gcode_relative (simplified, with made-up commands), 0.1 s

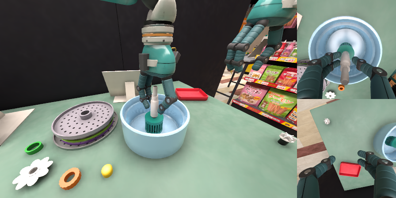R 419 -330 195, 0 0 -100, -1 100 0, 55, tips 0 -36 146, 12 35 147, -12 35 147. L 415 -76 98, 0 -1 -100, -87 -50 0, 26, tips 0 22 145, 12 -21 147, -12 -21 146. Base. Head -11 30. Camera 195 -17 250, 85 -16 -50, -19 -98 0

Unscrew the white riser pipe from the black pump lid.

T1 G91 G1 X0.0 Y0.0 Z0.0 A0.0 B0.0 C0.0 S55.0
T2 G91 G1 X0.0 Y0.7 Z0.2 A0.0 B0.1 C-11.8 S26.0
